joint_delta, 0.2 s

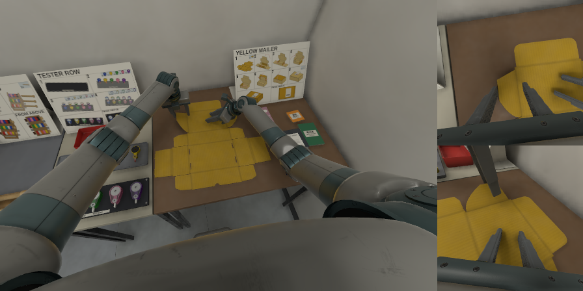R joints 32 15 -26 64 58 -54 -48, 761 -102 19, 44 58 -69, 80 -61 0, 40. L joints 55 4 -55 52 38 -76 36, 781 47 60, 25 -6 -97, -4 -100 5, 62. Torso joints 901. Base. Head -12 58. Camera 119 -13 762, 52 -11 -85, -21 -98 0

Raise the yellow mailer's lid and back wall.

R503495495479494499497500 L492520545517563515465499 T499 B500500500
